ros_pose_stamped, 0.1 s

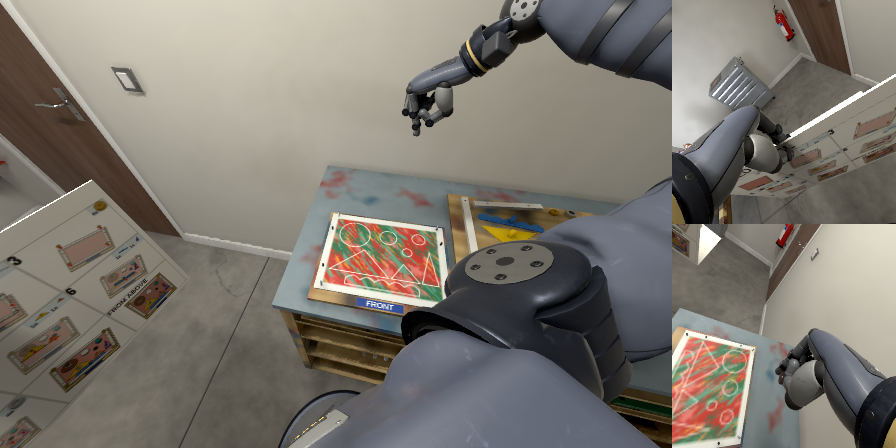R 377 -482 1244, 0 0 -100, 94 34 0, 0, tips 21 44 80, 18 46 124, 6 44 74, -10 40 66, -22 39 60. L 504 247 1233, 4 2 -100, -88 -47 -4, 0, tips 15 -37 124, 24 -49 125, 6 -50 124, -11 -43 56, -22 -42 51. Base. Head -39 49. Camera 111 -49 1498, 51 -41 -75, -63 -78 0
right_pose: {position: {x: 0.3770, y: -0.4820, z: 1.2438}, orientation: {x: 0.574, y: 0.819, z: 0.001, w: 0.001}}
right_gripper: {position: 0.0000}
right_thumb: {thumb_x: 0.0210, thumb_y: 0.0438, thumb_z: 0.0803}
right_index: {index_x: 0.0176, index_y: 0.0455, index_z: 0.1237}
right_middle: {middle_x: 0.0063, middle_y: 0.0440, middle_z: 0.0745}
right_ring: {ring_x: -0.0097, ring_y: 0.0401, ring_z: 0.0660}
right_little: {little_x: -0.0224, little_y: 0.0386, little_z: 0.0595}
left_pose: {position: {x: 0.5038, y: 0.2473, z: 1.2327}, orientation: {x: -0.857, y: 0.515, z: -0.013, w: 0.017}}
left_gripper: {position: 0.0000}
left_thumb: {thumb_x: 0.0154, thumb_y: -0.0367, thumb_z: 0.1235}
left_index: {index_x: 0.0239, index_y: -0.0492, index_z: 0.1253}
left_middle: {middle_x: 0.0058, middle_y: -0.0499, middle_z: 0.1240}
left_ring: {ring_x: -0.0105, ring_y: -0.0428, ring_z: 0.0561}
left_little: {little_x: -0.0220, little_y: -0.0417, little_z: 0.0506}
base: {forward: 0.0000, left: 0.0000, turn_left: 0.000}
head: {pan: -0.682, tilt: 0.855}

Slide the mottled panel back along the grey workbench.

right_pose: {position: {x: 0.3767, y: -0.4822, z: 1.2439}, orientation: {x: 0.574, y: 0.819, z: 0.001, w: 0.001}}
right_thumb: {thumb_x: 0.0210, thumb_y: 0.0441, thumb_z: 0.0806}
right_index: {index_x: 0.0173, index_y: 0.0480, index_z: 0.1248}
right_middle: {middle_x: 0.0063, middle_y: 0.0441, middle_z: 0.0744}
right_ring: {ring_x: -0.0097, ring_y: 0.0401, ring_z: 0.0659}
right_little: {little_x: -0.0223, little_y: 0.0386, little_z: 0.0603}
left_pose: {position: {x: 0.5036, y: 0.2471, z: 1.2337}, orientation: {x: -0.857, y: 0.514, z: -0.014, w: 0.017}}
left_thumb: {thumb_x: 0.0174, thumb_y: -0.0561, thumb_z: 0.1156}
left_index: {index_x: 0.0222, index_y: -0.0446, index_z: 0.1234}
left_middle: {middle_x: 0.0052, middle_y: -0.0418, middle_z: 0.1192}
left_ring: {ring_x: -0.0108, ring_y: -0.0430, ring_z: 0.0560}
left_little: {little_x: -0.0214, little_y: -0.0413, little_z: 0.0514}
base: {forward: 0.0000, left: 0.0000, turn_left: -0.013}
head: {pan: -0.681, tilt: 0.855}
